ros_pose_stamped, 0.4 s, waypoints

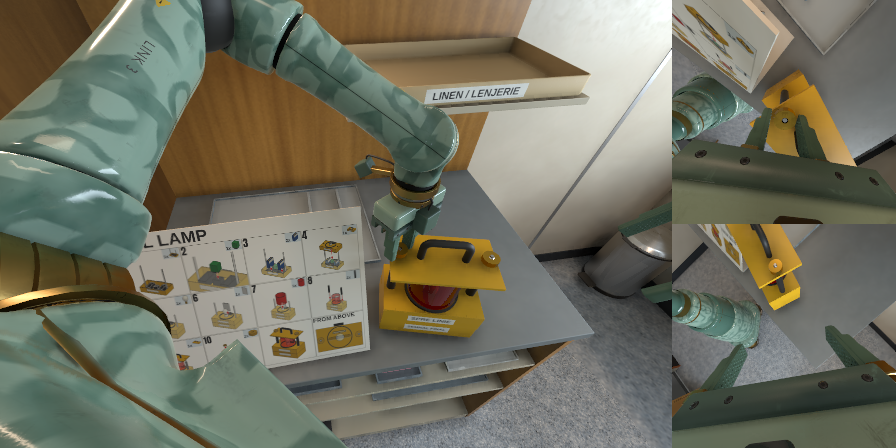R 572 -122 289, -16 47 -87, 95 31 0, 110. L 436 175 214, -1 -1 -100, 98 -22 0, 34. Base. Head 39 46. Camera 105 50 620, 54 44 -72, 63 -78 0
right_pose: {position: {x: 0.5716, y: -0.1219, z: 0.2893}, orientation: {x: -0.568, y: -0.781, z: -0.151, w: 0.210}}
right_gripper: {position: 0.1100}
left_pose: {position: {x: 0.4364, y: 0.1750, z: 0.2142}, orientation: {x: 0.780, y: 0.626, z: -0.004, w: 0.001}}
left_gripper: {position: 0.0345}
base: {forward: 0.0000, left: 0.0000, turn_left: 0.000}
head: {pan: 0.680, tilt: 0.802}

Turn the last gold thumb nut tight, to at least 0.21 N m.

right_pose: {position: {x: 0.5717, y: -0.1217, z: 0.2891}, orientation: {x: -0.568, y: -0.781, z: -0.151, w: 0.210}}
left_pose: {position: {x: 0.4365, y: 0.1745, z: 0.2137}, orientation: {x: 0.835, y: 0.551, z: -0.005, w: 0.001}}
left_gripper: {position: 0.0245}
head: {pan: 0.678, tilt: 0.802}
